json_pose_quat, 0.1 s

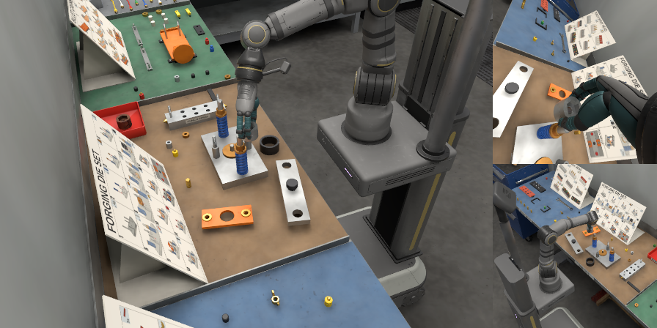R 459 87 189, 0 0 -100, 63 78 0, 36, tips 13 11 105, 20 59 105, 6 60 105. Base. Camera 692 847 825, -20 -70 -69, -94 33 -5
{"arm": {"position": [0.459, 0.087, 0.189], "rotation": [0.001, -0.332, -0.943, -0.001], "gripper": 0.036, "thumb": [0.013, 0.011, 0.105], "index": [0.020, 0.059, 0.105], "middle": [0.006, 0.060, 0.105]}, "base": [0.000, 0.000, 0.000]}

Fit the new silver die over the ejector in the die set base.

{"arm": {"position": [0.473, 0.009, 0.176], "rotation": [0.001, -0.352, -0.936, -0.001], "gripper": 0.022, "thumb": [0.014, 0.033, 0.101], "index": [0.019, 0.050, 0.103], "middle": [0.005, 0.050, 0.101]}}
